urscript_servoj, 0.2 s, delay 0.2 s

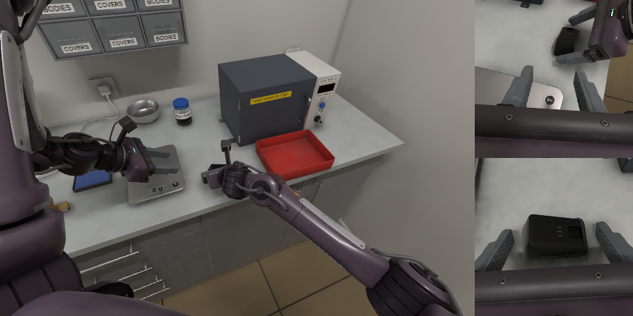R joints 51 -5 -74 74 -24 -47 -113, 528 273 24, 54 54 -64, 70 -71 0, 100. L joints 142 17 124 130 72 -2 -79, 420 366 133, 69 -35 -63, -53 -84 -12, 49. Torso joints 747. Camera 129 36 560, 64 28 -72, 40 -92 0
servoj([0.8929, -0.0855, -1.2942, 1.2971, -0.4167, -0.8165, -1.9730]) # right
rq_move(23) # right
servoj([2.4823, 0.2901, 2.1603, 2.2679, 1.2569, -0.0402, -1.3738]) # left
rq_move(141) # left
set_torso([0.747])

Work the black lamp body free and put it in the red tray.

servoj([0.8940, -0.0913, -1.3065, 1.2774, -0.4023, -0.8015, -1.9780]) # right
rq_move(125) # right
